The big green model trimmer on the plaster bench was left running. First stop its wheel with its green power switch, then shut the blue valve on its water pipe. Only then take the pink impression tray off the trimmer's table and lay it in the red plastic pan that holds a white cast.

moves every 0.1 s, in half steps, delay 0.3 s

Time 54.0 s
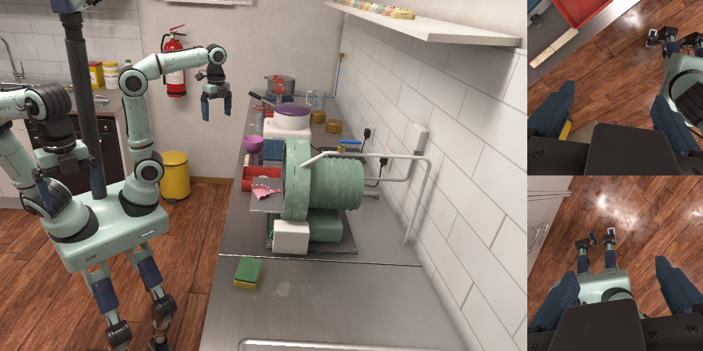C529 R396617418500600500427500431094e334584450 L462617569500600500427500431094e395578542

hold
R500498500 L500498500
R502488499e500488500 L502488499e489492530
R503468497e499468498 L502472499e482478557
R503452497499500498500e497448497 L503454497499500498500e481464571
R503448497e495438497 L503450497e486460564
R502458499e490442498 L503458497e491466555
R498476501501500502500e494460499 L498474501501500502500e493484548
R495494504 L495490504e497496534
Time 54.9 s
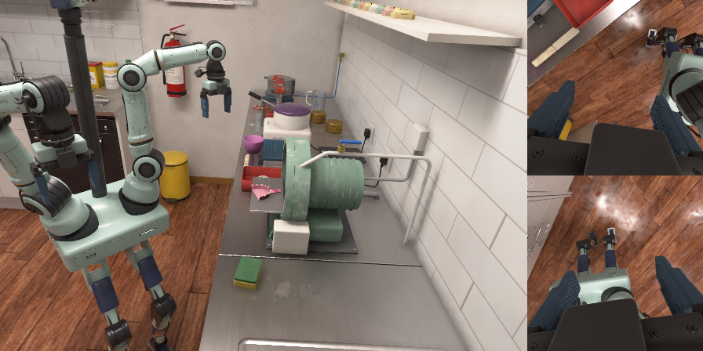C529 R396612418500600500427500431094e334580449 L462612568500600500427500431094e393575549

hold
hold
hold
hold
L503500497
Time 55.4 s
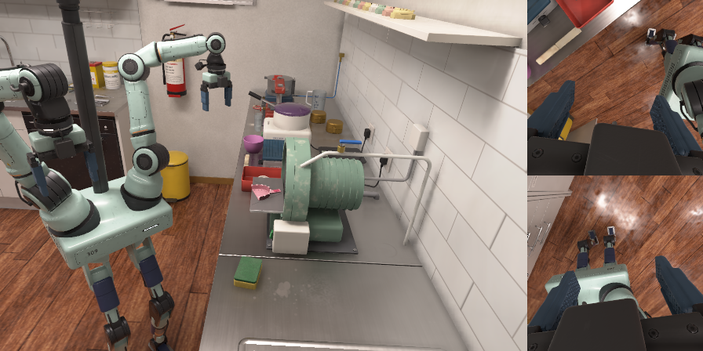C529 R396608417500600500427500431094e332571449 L462607568500600500427500431094e391571558

hold
hold
hold
hold
hold
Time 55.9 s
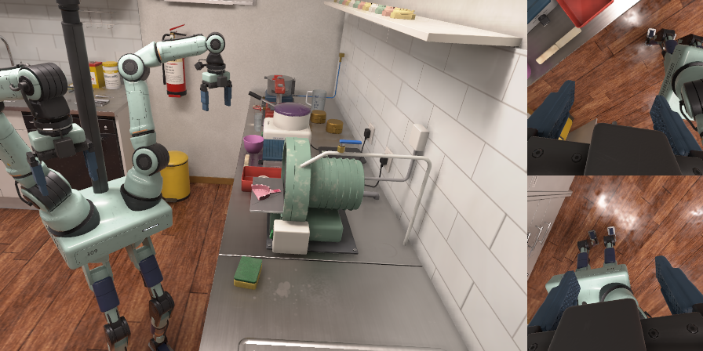C529 R396607417500600500427500431094e332572449 L462607568500600500427500431094e391571558

hold
hold
hold
hold
hold
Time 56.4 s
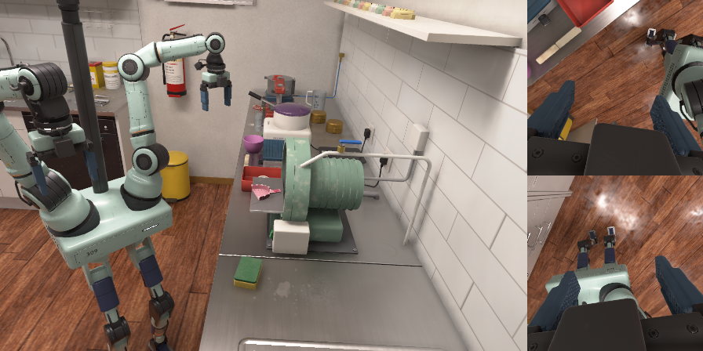C529 R396607418500600500427500431094e332572449 L462607568500600500427500431094e391571558

hold
hold
hold
hold
hold
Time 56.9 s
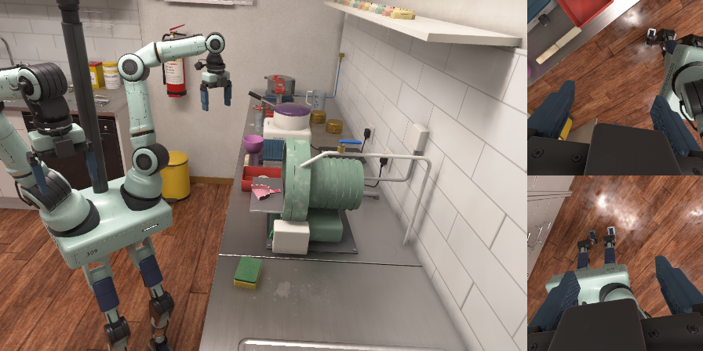C529 R396607418500600500427500431094e332572449 L462607568500600500427500431094e391571558

hold
hold
hold
hold
hold
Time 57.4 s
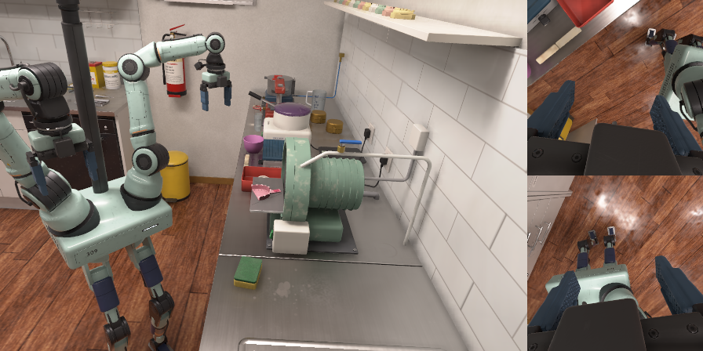C529 R396607418500600500427500431094e332572449 L462607568500600500427500431094e391571558

hold
hold
hold
hold
R526516510501494494472 L523496478496498493500
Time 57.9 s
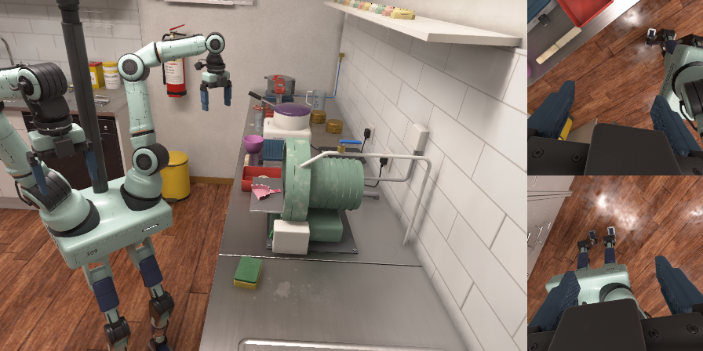C529 R396607418500600500427500431094e332572449 L462607568500600500427500431094e391571558

R555534522501488486500 L547492453491494486500
R586554535503482479500 L574488426488490479500
R601564541504478473500 L588486409485488476500
R610570544503476472500 L594484401483488473500
R611570546503476469500 L598482398481488471500
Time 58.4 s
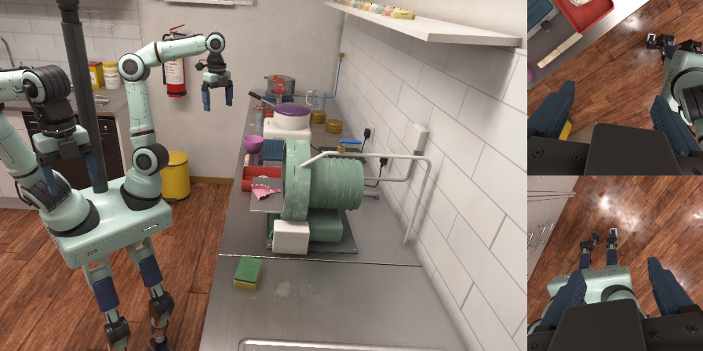C529 R398608418502600500429501430076e333572449 L464607567502600499428501431094e392571558

R613570549503474469500 L598482398483486470500
R615570548503474469500 L600482399483486470500
R615570548504474471500 L600480399482486468500
R614570546504476471500 L600480399480488470500
R615570548503476469500 L599480400480488470500
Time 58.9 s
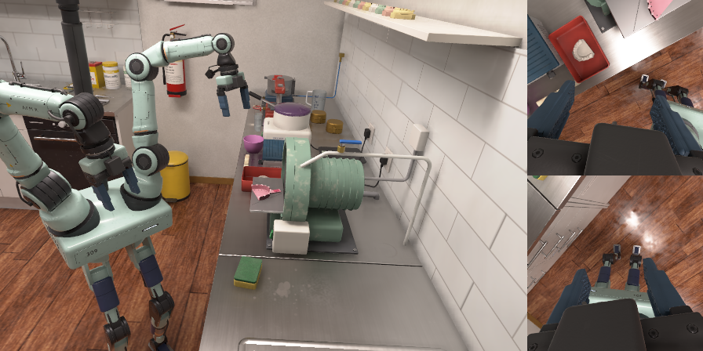C529 R423624428523597505445517418066e338572447 L485603545524596488436506423094e400570556

R613570549503474469500 L599480400483488470500
R613570549503474469500 L599478400483486470500
R612568547503474469500 L599478400482486468500
R612568547503476469500 L599478400482486468500
R612568547503476469500 L597478401482488468500
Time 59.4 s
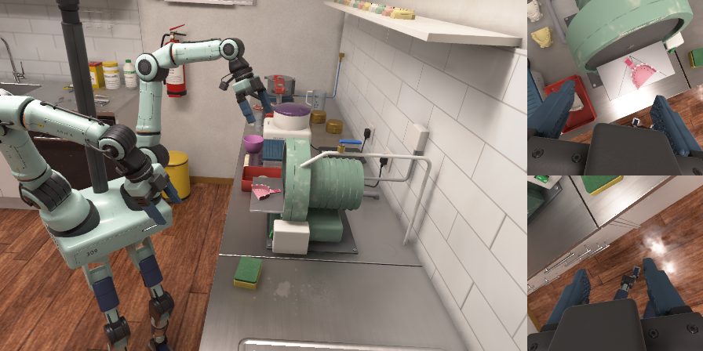C529 R446638438540591512464528411066e350575442 L505599525543588479445508417094e410569552

R612568547503476469500 L599478403483488470500
R612568547503474469500 L600476401483486470500
R609568547504476471500 L599476400482486468500
R604566544504478473500 L597476401482486468500
R590562540502486480500 L597480407483488470500
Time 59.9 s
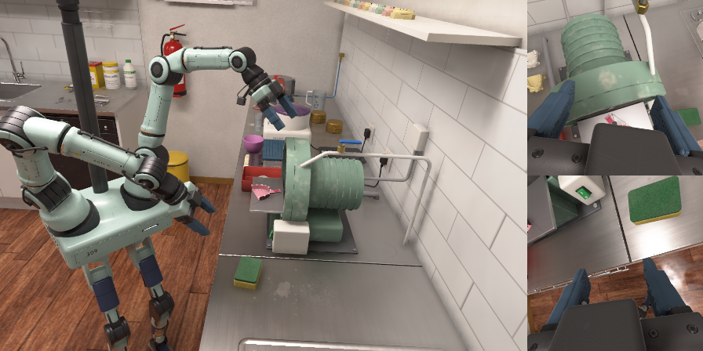C529 R472655450557578525491536407066e368584434 L528594501566571474456507410094e424570547

R577558533 L596486415484488472500
R559548527 L590496430484490474500
R545540520 L582506445486490477500
R526524512 L567514462489492481500
L552516475492494484500
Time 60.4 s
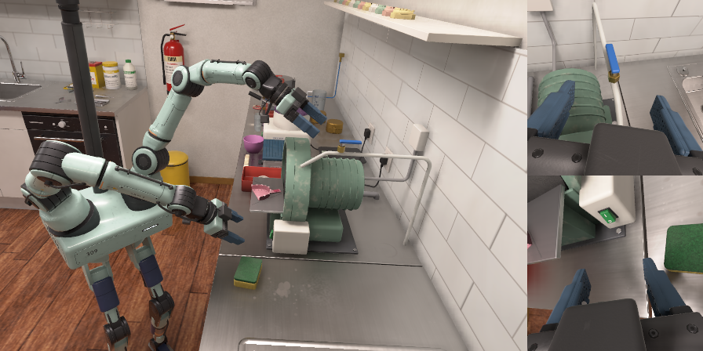C529 R492668458565568535510537408066e387600429 L547590482580554473466504406094e444577540

L532510489
hold
L504500499
R500500500
hold
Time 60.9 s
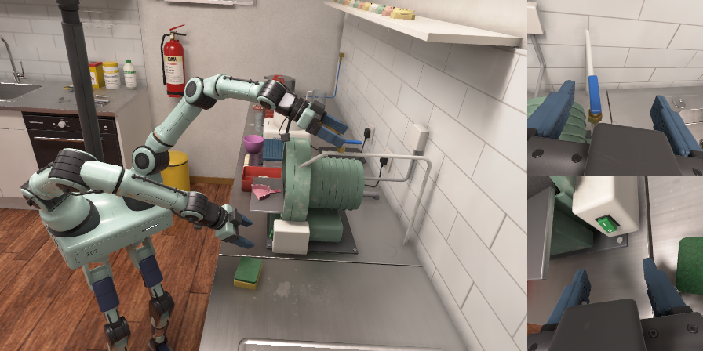C529 R500674462566567535511537408066e393605431 L563592471589538474472500404094e454584533

hold
hold
hold
hold
hold
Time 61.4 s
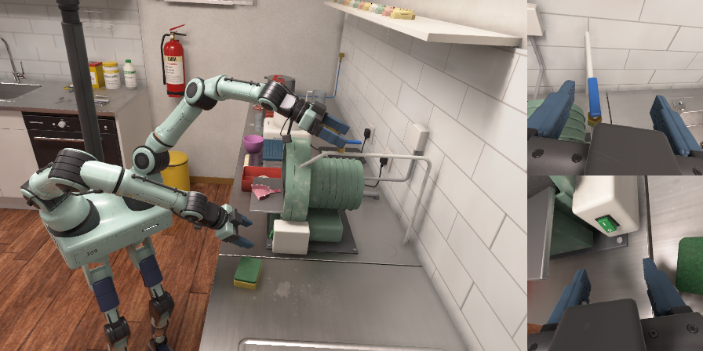C529 R500674462566567535511537408066e393605431 L564592471589538474472500404094e454584532

hold
hold
hold
hold
hold
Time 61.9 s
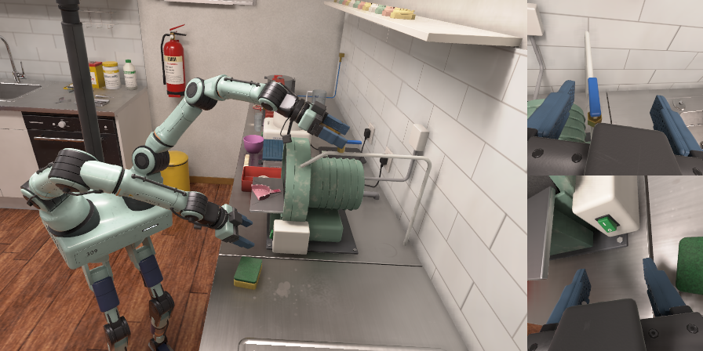C529 R500674462566567535511537408066e393605431 L564592471589538474472500404094e454584532

hold
hold
hold
hold
hold
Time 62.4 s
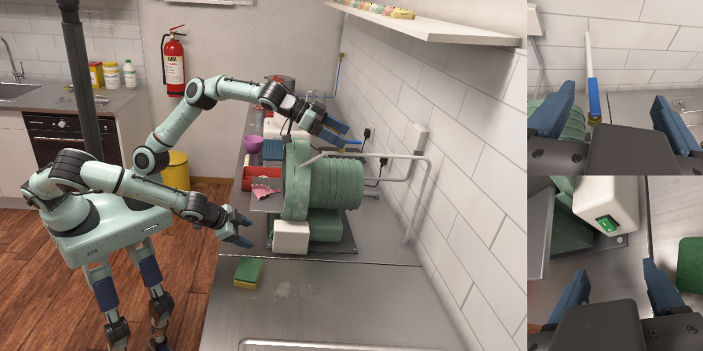C529 R500674462566567535511537408066e393605431 L564592471589538474472500404094e454584532

hold
hold
hold
hold
hold
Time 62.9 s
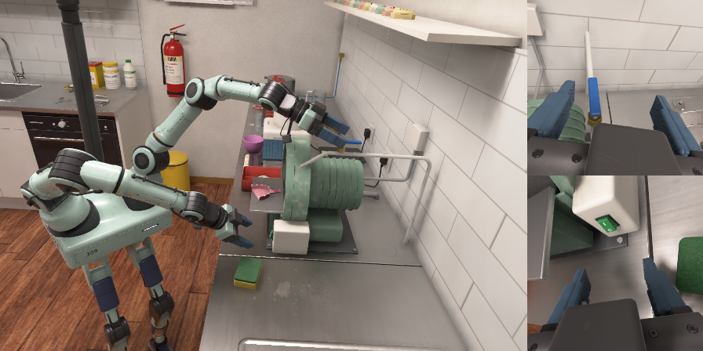C529 R500674462566567535511537408066e393605431 L564592471589538474472500404094e454584532

hold
hold
R514504504500498500460
R526510510500498500460
R540514514500500500460
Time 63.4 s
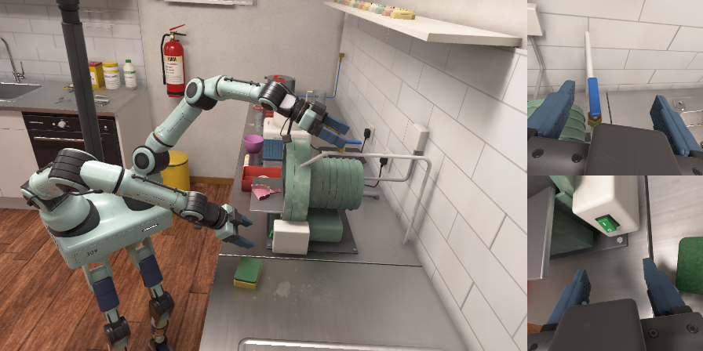C529 R500674462566567535511537408066e393605431 L564592471589538474472500404094e454584532

R544516515500500500464
R541514515
R536514512
R532510507
R528510503
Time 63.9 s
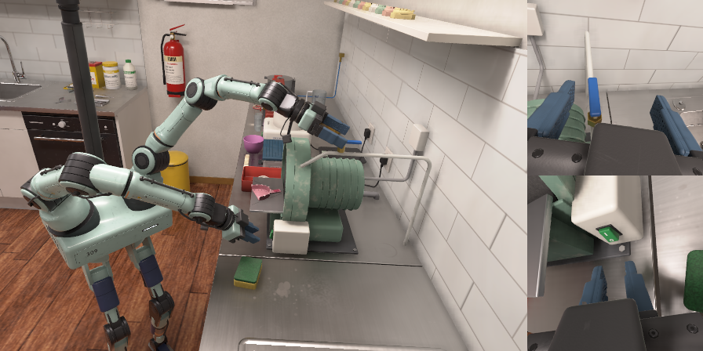C529 R505676464565567535511537408011e398609433 L564592471589538474472500404094e454584532

R524508501
R521506501
R516504500
hold
hold
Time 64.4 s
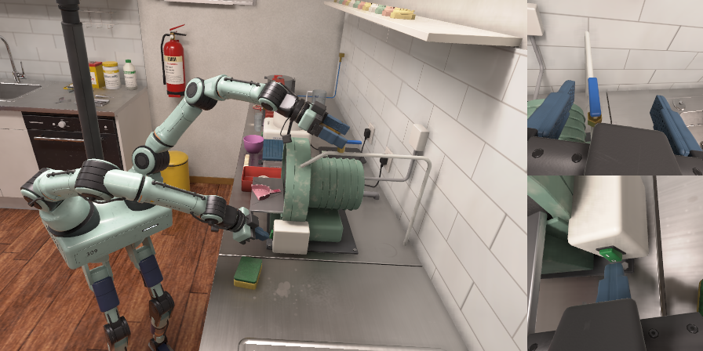C529 R512679465565567535512537408000e404614436 L564592471589538474472500404094e454584532

hold
hold
hold
hold
hold
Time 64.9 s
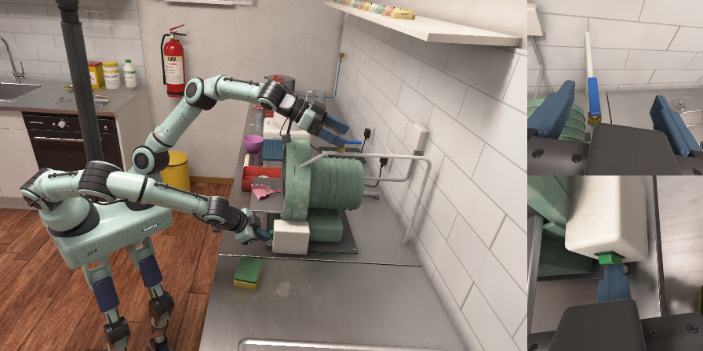C529 R513679465565568535512537408000e405616437 L563592471589538474472500404094e454584532

hold
hold
hold
R504498499 L506502501
R486490499 L526508497
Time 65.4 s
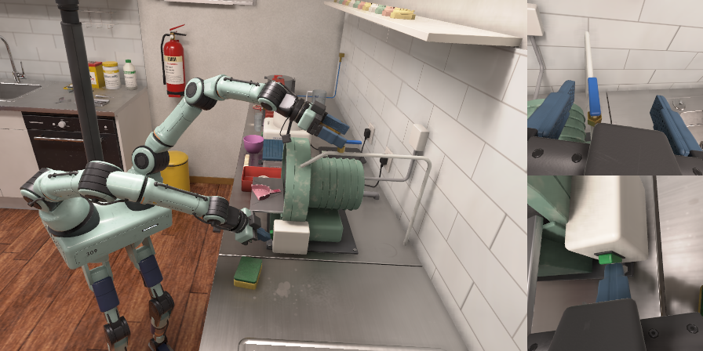C529 R513679465565568535512537408000e405616437 L563592471589538474472500404094e454584532

R463480499 L549516493e542538478
R435470494 L565520488
R420464486 L565518485
R417462475 L553512479
R423464467500500500540 L537508472
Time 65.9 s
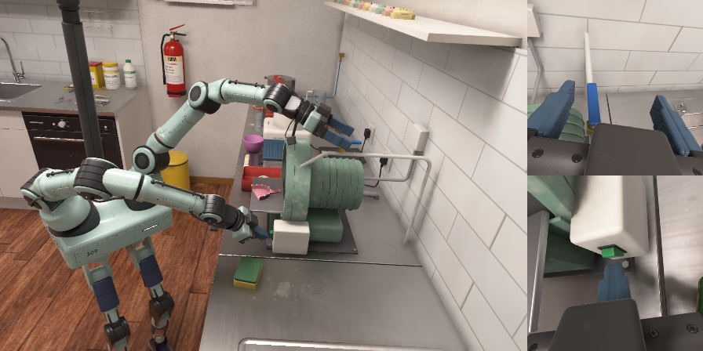C529 R510677465565567535511537408000e403613436 L569594470589538474472500404094e457587531

R435468463500500500540 L519504466499502498500
R445472465500500500540 L505502465499506498500
R454478470501500502540 L492498465497514500500
R465484477501500502540 L483500454494524499500
R479490481501500502525 L479500447494532499500
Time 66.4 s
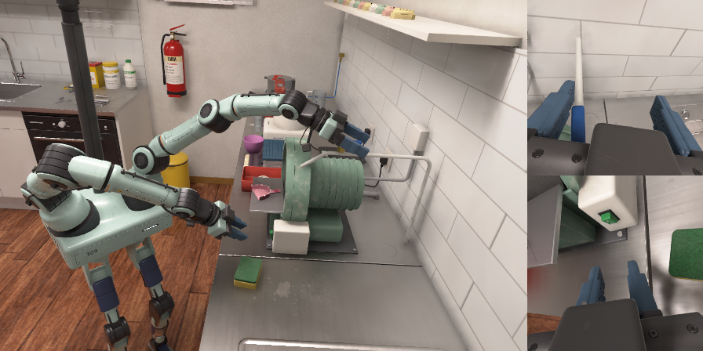C529 R493669459566567535511537408040e388601429 L578596465589538474472500404094e467598520

R491496486 L476500442496534498500
L473500439496536501500
L470498439496536501500
L467498442496538501500
L465498446494540499500
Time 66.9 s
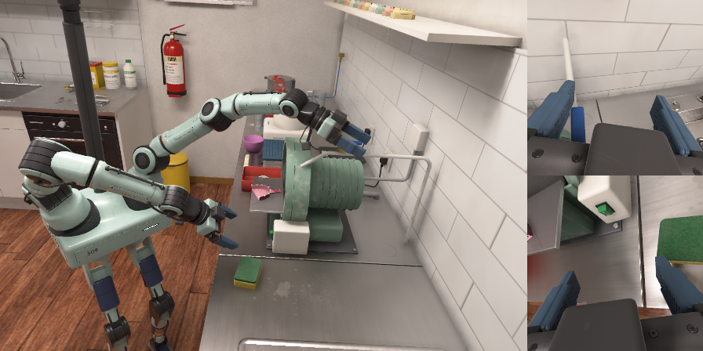C529 R488666456565567535511537408094e381598426 L576596464585537463460500409094e467598523

L462496448494540499500
L461496449496540501500
L457494448496542501500
L451494447497542503500
L448492444
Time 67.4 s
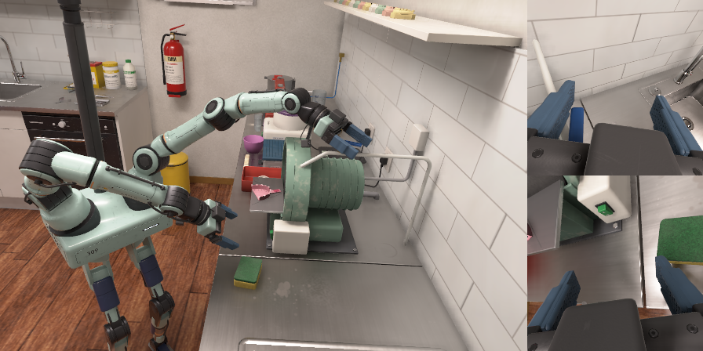C529 R488666456565567535511537408094e381598426 L573596460575537445441500420094e469600528

L447492443499520506500
L446492444501510507500
L445492449500506510500
L443496454503504513500
L443502459504502515500
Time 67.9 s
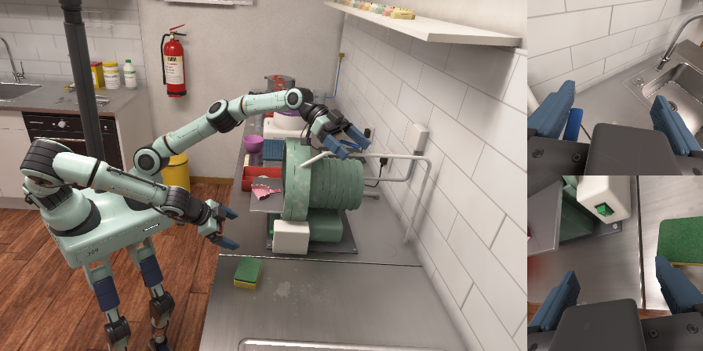C529 R488667456565567535511537408094e381598426 L569596456564539434428500431094e471602530

L443506466504500515500
L447508474503498516500
L448510481504496517500
L450512487505496519500
L455512490504496517500
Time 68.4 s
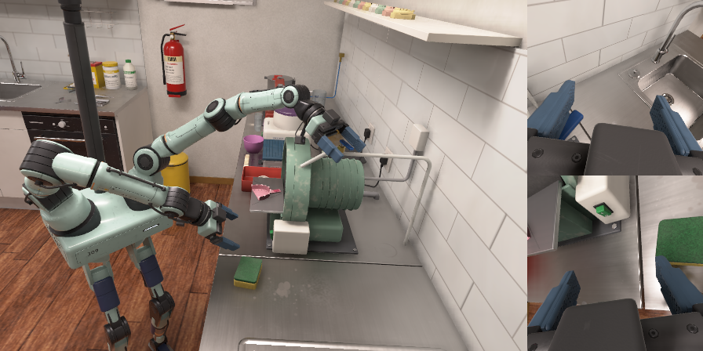C529 R488667456565567535511537408094e381598426 L564596453562544435428500431094e469600528

hold
hold
hold
hold
hold
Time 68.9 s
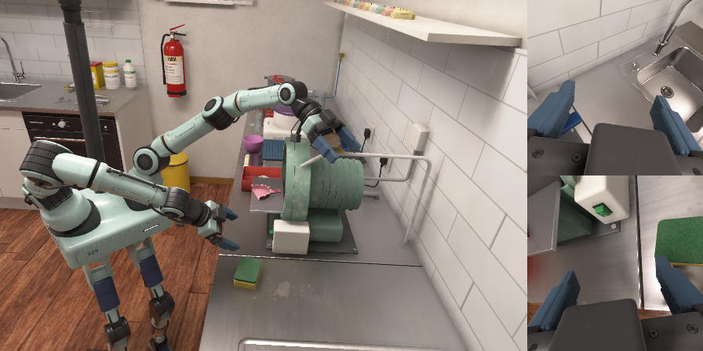C529 R488667455565567535511538408094e381598426 L561597452560549437428500431094e468598527

L468510493
R492494499
R489492499
R489492499
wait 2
L471508493497494513500
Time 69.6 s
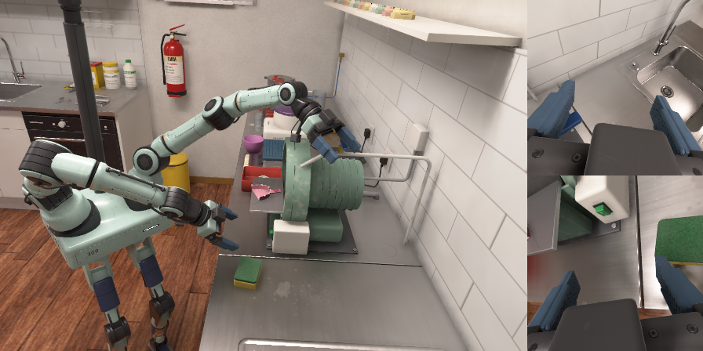C529 R488667455565567535511538408094e381598426 L561597452560549437427500431094e468598528

L484500493499498508500
L493488498501500504500
R494496499 L483472511500500503500
L465456527
L440458547503498503500e460442583
L417476556508500506500e441430598
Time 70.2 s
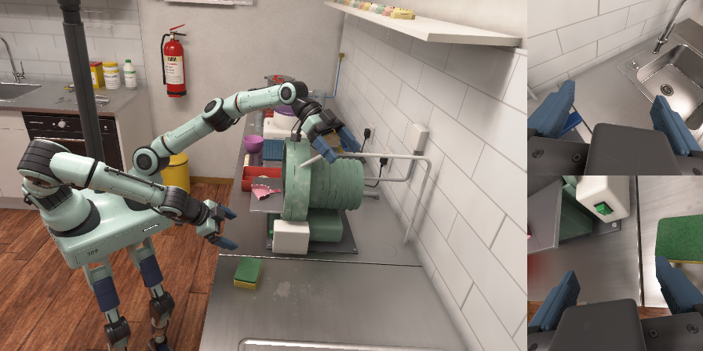C529 R487666455565567535511538408094e380598426 L561597452559550436426501432094e469600525

L398500556517506512500e430432584
L387520552527510517481e426440558
L385532549534514522500e430448538
L387534552536514525500e431452523
L390538555536514525500e425452513
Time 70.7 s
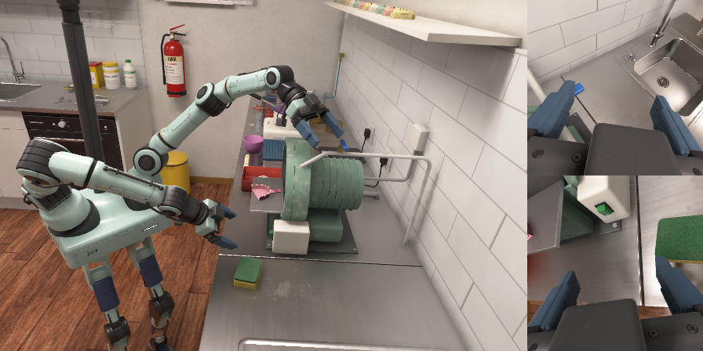C529 R487666455565567535511537408094e380597425 L547590461557554438426501433094e459588539

L392544558538516523500
L395554561538516523500
L403560568538516523500
L420574569536516525500
L437584571535516523500
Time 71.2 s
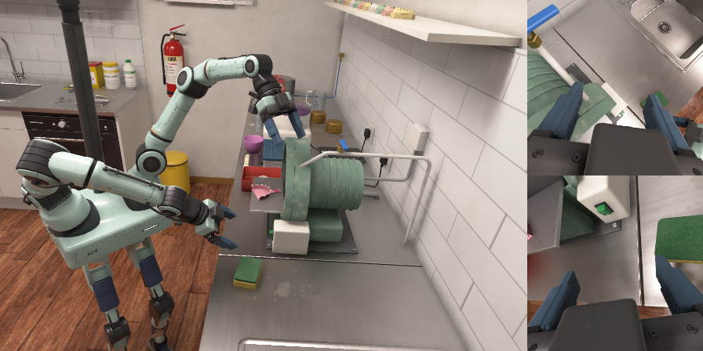C529 R487666455565567535511538408094e380597426 L523598472541576450419505441075e442577545

L456594573535516523500
L470598574535514523500
L482602569535514523500
L491600562534514522500
L500594550531512518500
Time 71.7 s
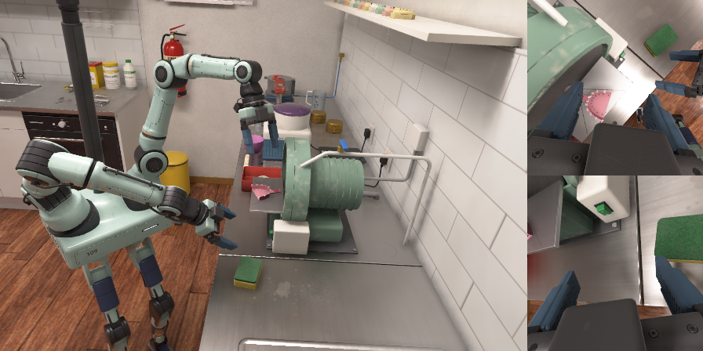C529 R487666455565567535511538408094e380597426 L506614487522593470412505453075e428571540

L502582537527512517500
L508568525521508513500
L509554514517508512500e566538526
L508534506512504505500e547528519
hold
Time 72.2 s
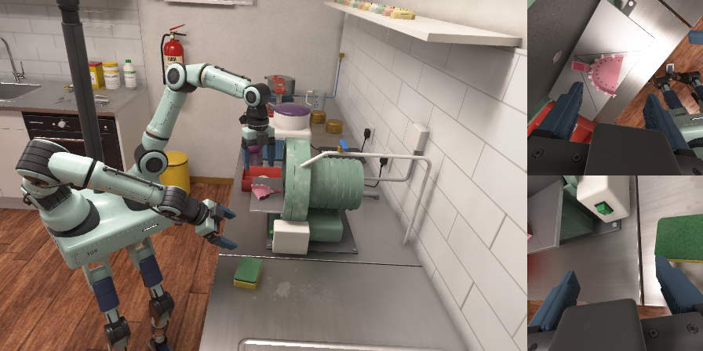C529 R487666455565567535511537408094e380597426 L504635500505600492407502462075e438575545

hold
hold
hold
L506518498
L512536495498498501500
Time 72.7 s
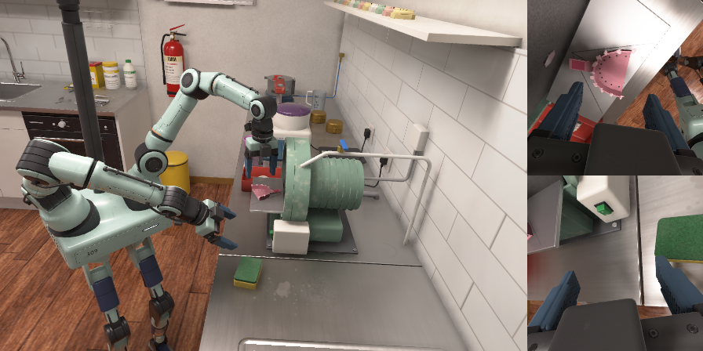C529 R487666455565567535511537408094e380597425 L506642502500600501406500466075e447580548

L513554494
L515560496498496501500
L510558497
L507552496
L504540499
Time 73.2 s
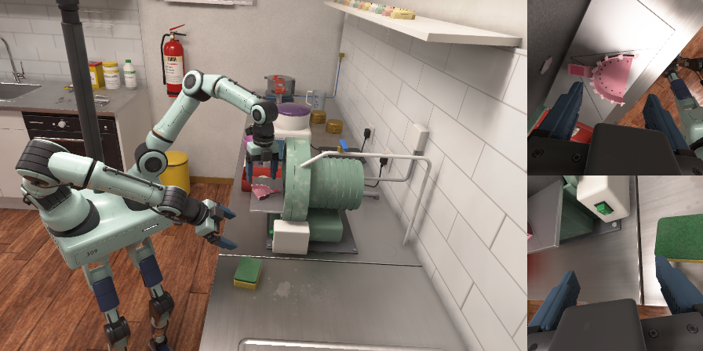C529 R487666455565567535511538408094e380597425 L507647501500600500406500465075e450582549

L503532500
hold
L500508500
hold
L500500500500500500472
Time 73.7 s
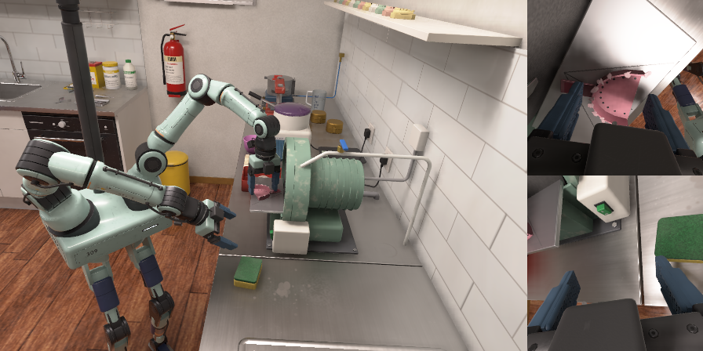C529 R487666455565567535511537408094e380597426 L509658501499600500407499464075e454585550

hold
hold
hold
hold
L500500500500500500497
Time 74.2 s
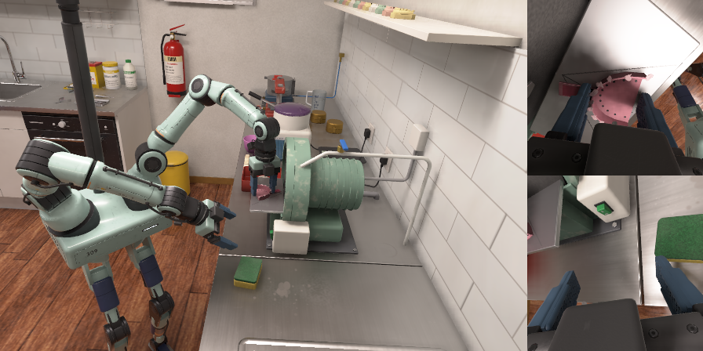C529 R487666455565567535511538408094e380597425 L509659501499600500407499464049e454586550

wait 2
L489478509
L481456524
L469446554
L466456581
L468472605
L472486614
L483496618
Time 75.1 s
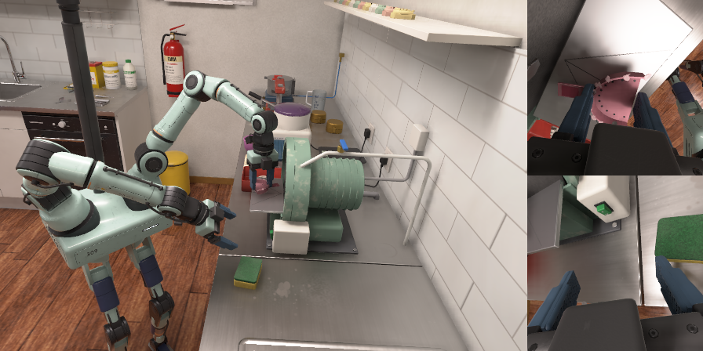C529 R487666455565567535511538408094e380597425 L506653505500600499407499464050e447581549

L493506620
L507518621
L517528621
L528536615
L534542610
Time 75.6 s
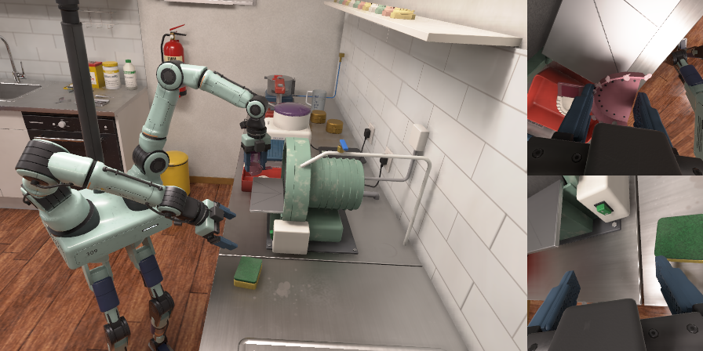C529 R487666455565567535511538408094e380597425 L501650529500600499407500464050e430571540

L536546600
L534550591
L527554574
L520556556
L512554534
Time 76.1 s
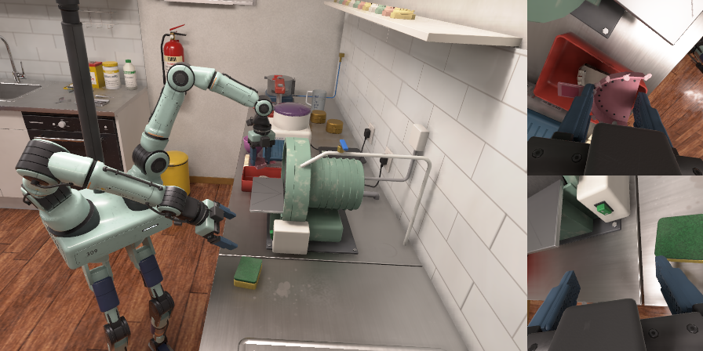C529 R487666455565567535511538408094e380597425 L506656552499600499407499464050e436575548

L507548518
L502532506
hold
hold
hold
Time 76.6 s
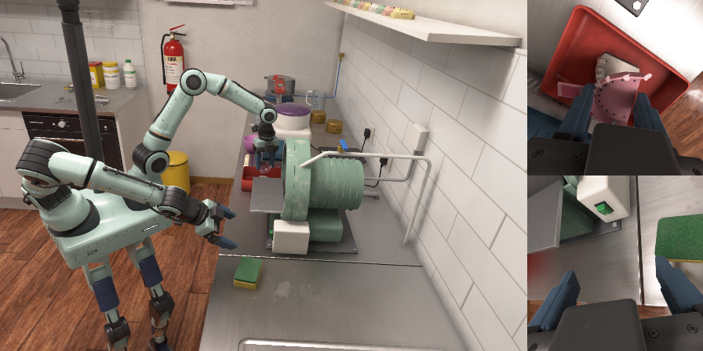C529 R487666455565567535511537408094e380597425 L511668565499600499407499464050e443580557

L500514500
L502528499e506510516
L500540500
L500540500
L500534500
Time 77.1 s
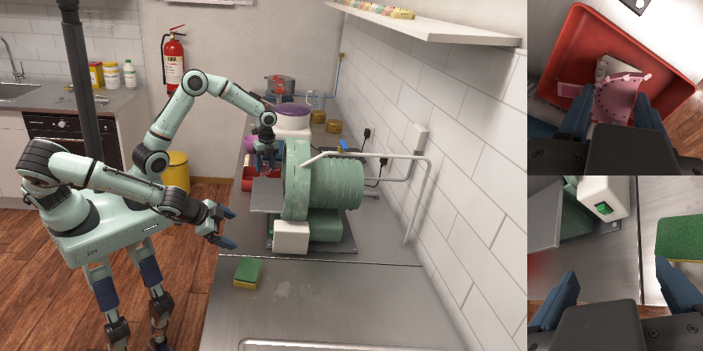C529 R487666455565567535511538408094e380597425 L511672566500600500407499464050e444581557

L500526497
hold
L500506500
hold
hold
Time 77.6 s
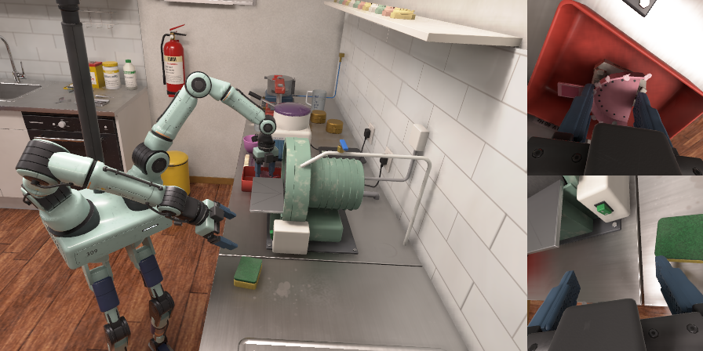C529 R487666455565567535511538408094e380597426 L511680565499600500407499464050e446584561

L500502500500500500513
hold
hold
hold
L500488500
L500466500
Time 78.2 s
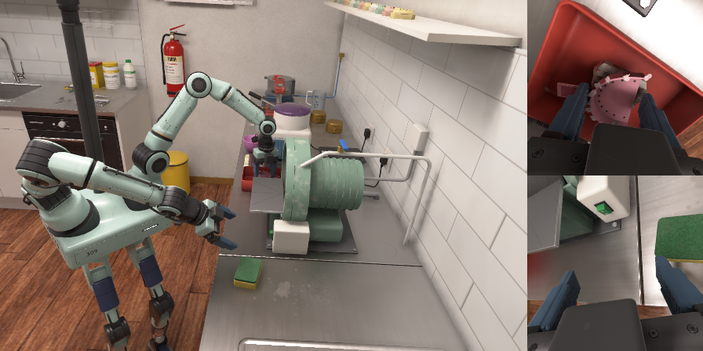C529 R487666455565567535511538408094e380597426 L511680565500600500407499464063e447584561

L494436499
L487410497
L472400492
L459402488
L452416486
L453432487
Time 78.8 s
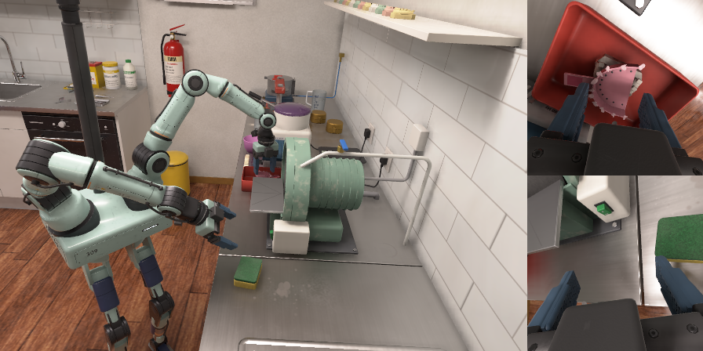C529 R487666455565567535511537408094e380597426 L510671565500600500407500464063e443580557

L465452490
L481474495
hold
hold
hold
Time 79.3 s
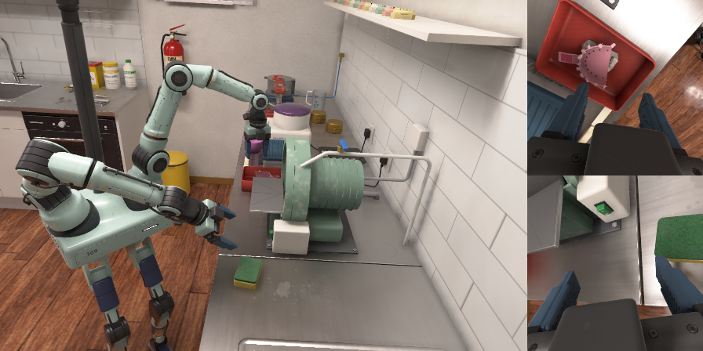C529 R487666455565567535511538408094e380597426 L501653563500600500407500464063e432572544

hold
hold
hold
L500500500
hold
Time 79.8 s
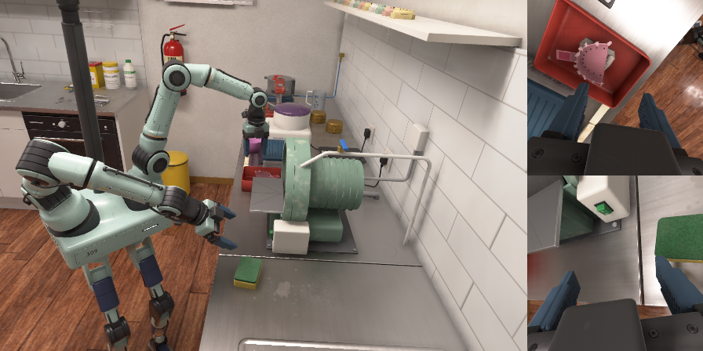C529 R487666455565567535511538408094e380597426 L500652562500600500407500464063e431572543

hold
hold
hold
hold
hold
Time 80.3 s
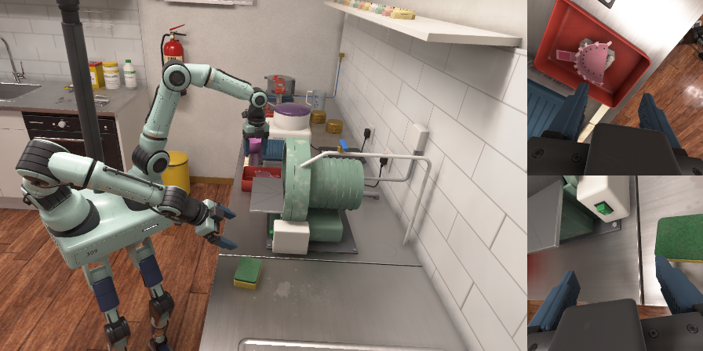C529 R487666455565567535511537408094e380597426 L500652562500600500407499464063e431572543

done
